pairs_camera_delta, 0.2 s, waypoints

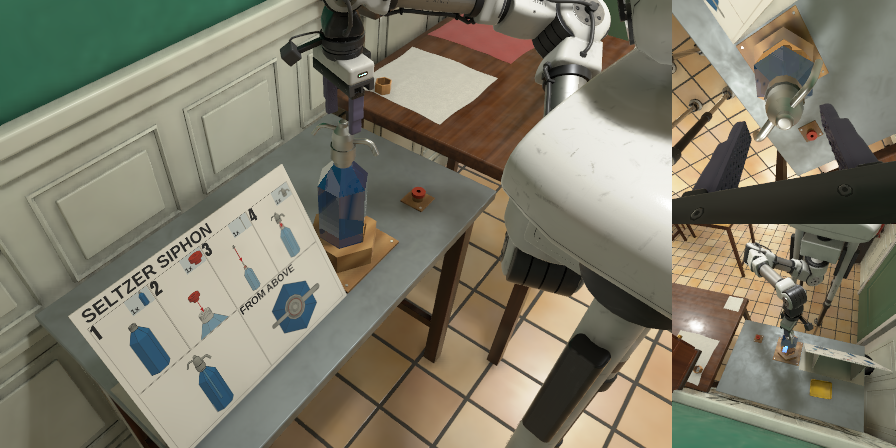R 12 -185 918, 2 69 72, -54 -60 59, 63. Base. Camera 1632, -1 -70 -72

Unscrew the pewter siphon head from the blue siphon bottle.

rotation rx=+0.3 ry=+22.0 rz=+22.6 | base forward=+0 left=+0 turn_left=+0.0
